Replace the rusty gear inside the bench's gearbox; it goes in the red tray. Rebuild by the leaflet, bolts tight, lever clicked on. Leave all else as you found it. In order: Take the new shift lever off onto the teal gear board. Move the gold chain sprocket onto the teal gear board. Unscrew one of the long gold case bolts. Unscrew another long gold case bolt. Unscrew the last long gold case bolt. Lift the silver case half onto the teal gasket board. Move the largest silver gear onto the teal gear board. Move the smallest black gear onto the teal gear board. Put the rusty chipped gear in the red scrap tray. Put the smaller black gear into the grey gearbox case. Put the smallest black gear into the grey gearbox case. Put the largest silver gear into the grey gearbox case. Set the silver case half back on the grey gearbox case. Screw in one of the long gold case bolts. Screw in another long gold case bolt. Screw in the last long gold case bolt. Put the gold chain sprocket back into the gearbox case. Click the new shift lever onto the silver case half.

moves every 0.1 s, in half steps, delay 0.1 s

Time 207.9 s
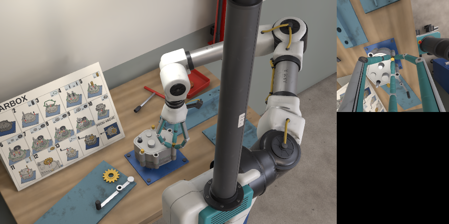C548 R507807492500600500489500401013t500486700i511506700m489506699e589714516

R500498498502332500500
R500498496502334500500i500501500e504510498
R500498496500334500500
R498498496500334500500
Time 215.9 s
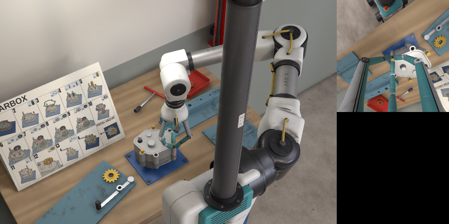C548 R507807492500600500406500534007t500490701i508505700m490505701e591721517

Rt500511497i491493496m512495496
Rt500508497i494494497m508496497
R498498498500496500500t500507498
hold
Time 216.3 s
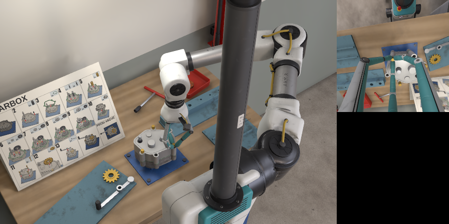C548 R507807492500600500400500506006t500490700i507505700m491505700e590720517

hold
hold
R500498498502550500500
R500498498502600500500
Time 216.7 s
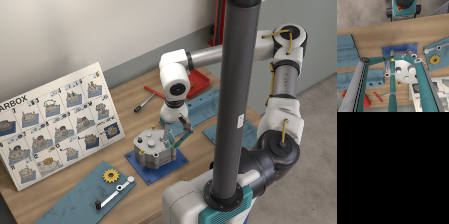C548 R507807492500600500400500505006t500490700i507504700m491504700e590720517

R500498498500640500500e508496498
R498498496500658500500t500508497i492494496m506494497
R498498496500664500500t500509497i490494496m507493497
R498498496500666500500e508498498
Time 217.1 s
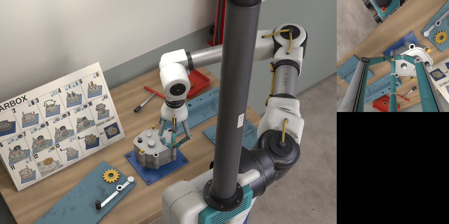C548 R507807492500600500421500561006t500490700i508503700m492506700e590720517

R500498496500666500500i490494496m508492497
R500498496500666500500e508494496
R500498496502666500500m508492496
R498498496502668500500e506492498
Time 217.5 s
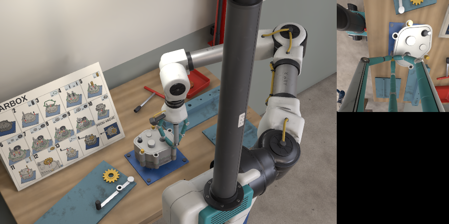C548 R507807492500600500497500600005t500491700i508504700m492505700e590719516

R498498496502668500500
R498498496500668502500e508494496
R498498496500666502500
R498498496500666502500e508492496
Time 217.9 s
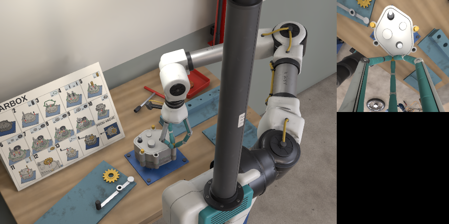C548 R507807492500600500577500564005t500491700i508504700m492505700e590718516

R498498496500666500500
R498498496500668500500m506491497
R498498496500668500500e506494498
R498498496500668500500
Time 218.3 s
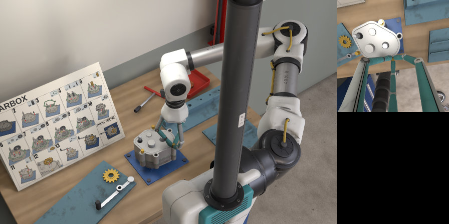C548 R507807492500600500598500481005t500491700i508504700m492505700e590717516

R498498496500666500500e502488496
R496498496500666500500
R498498496500666500500
R498498496500668500500i489495495e508496498
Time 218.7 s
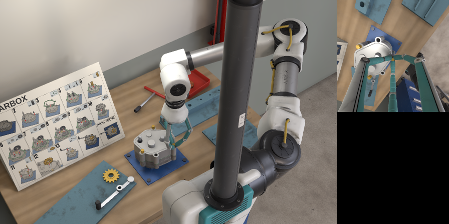C548 R507807492500600500546500411005t500491700i508503700m492505700e589715516

R498498498500668500500
R498498498500668500500e502488496
R498498498500666500500
R498498498500650500500t501506498i493497498m504496498
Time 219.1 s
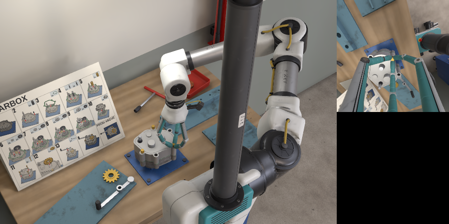C548 R507807492500600500460500409003t500492700i506503699m492503700e589714516

R498498498500568500500t500501500i498499500m501500500
R498498498500472500500t500499500i501500500m500502500e506502498
R498498498500394500500t500498500i501501500m499502500
R498498498500354500500t500498500i502501500m499502500
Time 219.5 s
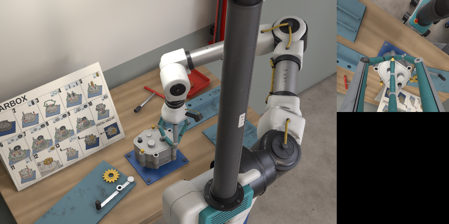C548 R507807492500600500421500439007t500490700i508504700m491504700e589713515

R500498496500340500500t500498500i502501500m498502500
R500498496500336500500t500496500i504502500m496502500e508512500
R500498496502334500500t500497499m497501499
R500498498502334500500t500499500i501501500
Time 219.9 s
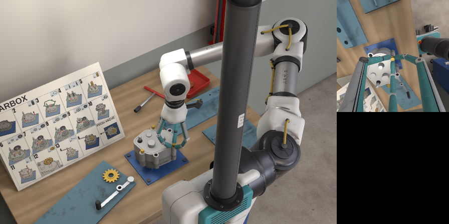C548 R507807492500600500489500401013t500486700i511506700m489506700e589715516

R500498498500332500500t500501500e512512500
R500498498500332500500t500501500m500501500
R498498498500334500500e510510500
R498498496500334500500
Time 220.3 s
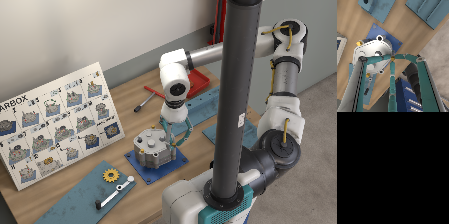C548 R507807492500600500571500429016t500486700i512507700m487507699e590716516

R498496496500334500500e510508500
R500498496500332500500
R500498498500332500500e506506498
R500498498500332500500
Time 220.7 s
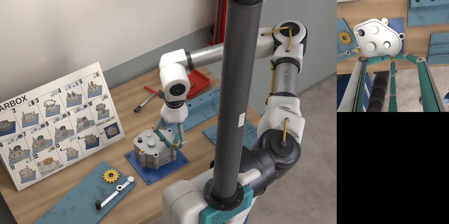C548 R507807492500600500599500511016t500486700i512507700m487507699e590717516

R498498498500334500500
R498496498500334500500e510508500
R500498498500334500500
R500498496500334500500
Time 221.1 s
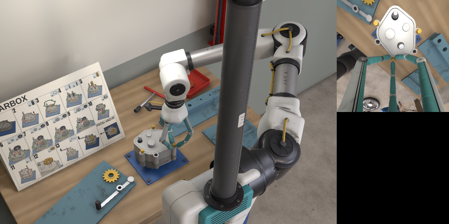C548 R507807492500600500554500584016t500486700i512507700m487507699e590719516

R500500496500332500500e510510500
R498498498500332500500t500503500i497498500m502499500
R498498498500332500500t500506500i495497500m504498500e508504500
R498496498500334500500
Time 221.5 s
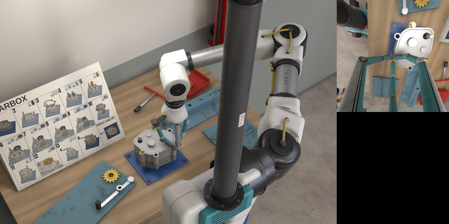C548 R507808492500600500467500595015t500486700i512507700m488507699e590720516

R500496496500334500500t500502500i495497500m504498500
R500496498500342500500t500504499i497498499m502498499e506504498
R500498498500382500500t500508497i493496497m507496497
Rt500509497i492495496m508496497
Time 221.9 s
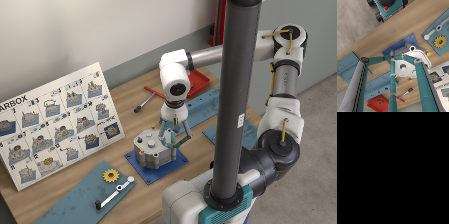C548 R507807492500600500406500534007t500489700i508505700m490505700e590721517

Rt500509497i491493496m509496497
Ri492493496
hold
Ri492493496m508497497
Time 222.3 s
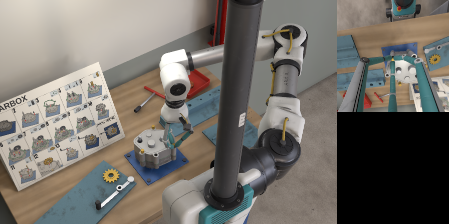C548 R507807492500600500400500506005t500491700i507505700m491505699e590720516

R498498498502508500500
R498498498502550500500
R498498498500598500500
R498498498500636500500
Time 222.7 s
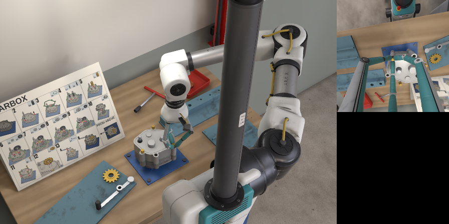C548 R507807492500600500401500511005t500491700i507504700m491505699e590720517

R498498498500654500500
R498498496500662500500
R498498496500666500500m506495498
R498498496500668500500
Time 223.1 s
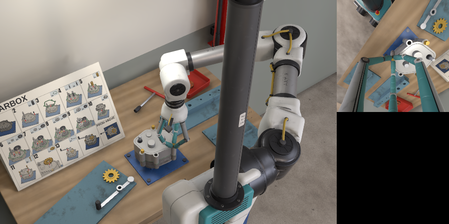C548 R507807492500600500436500577006t500491700i508503700m492506699e590721517

R500498496500668500500
R500498496502666500500m507494497
R500498496502666500500
R500498496502666500500
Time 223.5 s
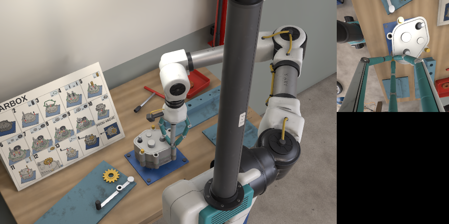C548 R507807492500600500520500598006t500491700i508504700m492506699e590722517

R498498496500666500500
R498498498500668500500m506493497
R498498498500668500500
R500498496500668500500
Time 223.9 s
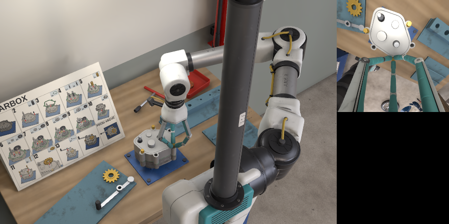C548 R507807492500600500589500546006t500492700i508504700m492506699e590723517

R500498496502666500500
R498498496502666500500
R498498496500666500500
R498498496500668500500
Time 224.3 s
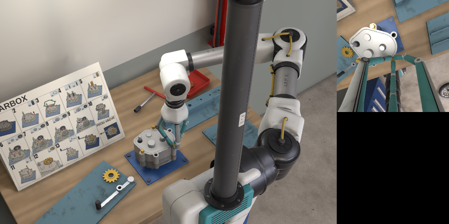C548 R507807492500600500591500459005t500491700i508504700m492506699e591724517

R498498496500668500500i489495496m504493498
R498498496500668500500
R498498496500666500500
R498498496500666500500
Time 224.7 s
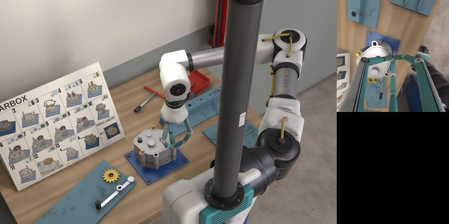C548 R507808492500600500525500403005t500491700i509504700m492505699e591725517

R498498496500666500500
R498498496500668500500
R498498496500652500500t500506498i492496497m504495498
R498498498500568500500t500502499i497499499m501499499
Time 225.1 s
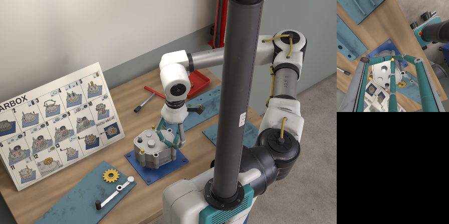C548 R507808492500600500440500420005t500491700i508504700m492505699e591726517

R498498498500470500500t500499500i501500500m500501500
R498498498500392500500t500499500i502501500m499501500
R498498498500354500500t500498500i503501500m498502500
R498498498500340500500t500498500i503501500m497502500
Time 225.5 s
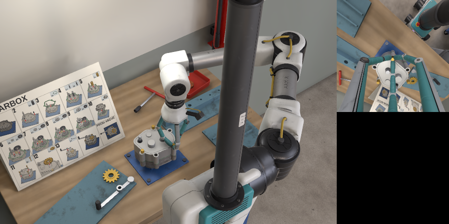C548 R507808492500600500432500427008t500489700i509504700m491505699e591727517

R500498498502336500500t500497500i503502500
R500498498502334500500t500497500
R500498496502334500500
R500498496500334500500
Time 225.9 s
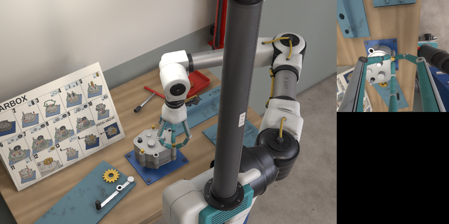C548 R507807492500600500512500401015t500485700i513507700m488507699e591729517

R498498496500334500500t500501500
R498496498500334500500e500424494
R500498498500332500500
R500496498502332500500
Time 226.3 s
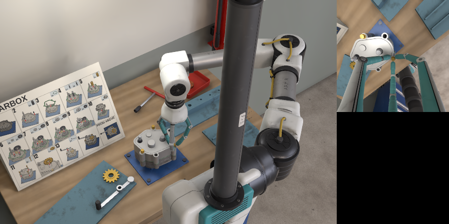C548 R507808492500600500584500446015t500486700i513507700m488507699e591729517

R500498498500330500500m499500501
R500498498500332500500
R500498498500332500500
R500498498500334500500
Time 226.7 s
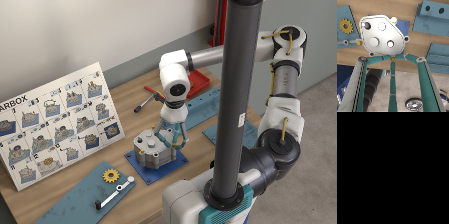C548 R506807492500600500594500533016t500486700i513507700m487507700e590722517

R500498496500334500500
R500498498500334500500
R500498498500332500500
R498498498500332500500
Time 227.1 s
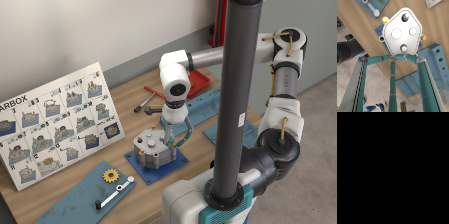C548 R507807492500600500534500594016t500486700i513507700m487507700e591724517

R498498498502334500500t500504500i497499500m503498500
R498498496502334500500t500506500i495497500m505497500e500460496
R500498496500334500500t500506500i495497500m505497500
R500496496500332498500t500506500i495497500m506497500
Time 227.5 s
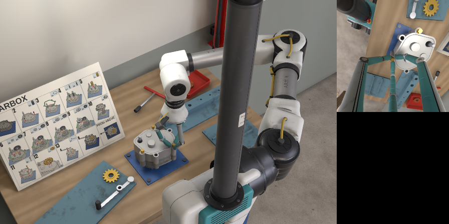C548 R506808492500600500447500585011t500489700i510506700m489505700e591725517

R500498498500342498500t500502499i495497499m502500499e504490498
R500498498500382500500i494497499
R498498498t500505498i496497498m506497498
R500498498500470500500t500510497i491495496m511494496
